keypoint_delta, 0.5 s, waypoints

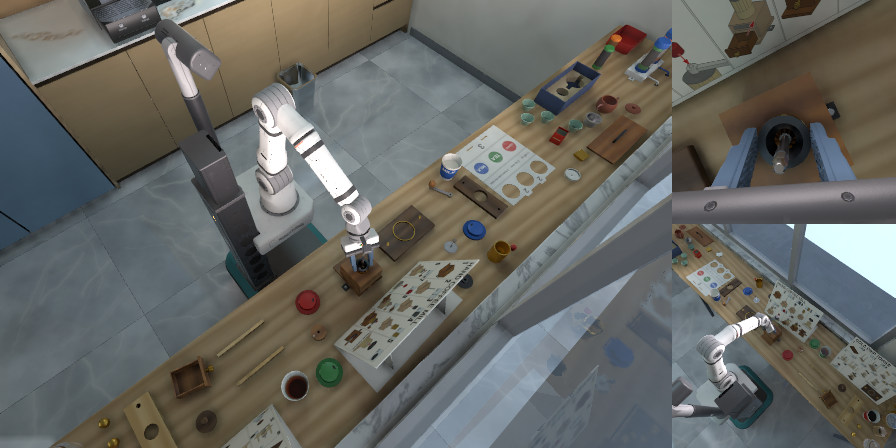R 94 1109 487, 13 92 -36, -94 0 -34, 46. Base. Camera 1212, 1 87 50, 100 -1 0

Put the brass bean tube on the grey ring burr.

R500501500517501506483501494 B500500500
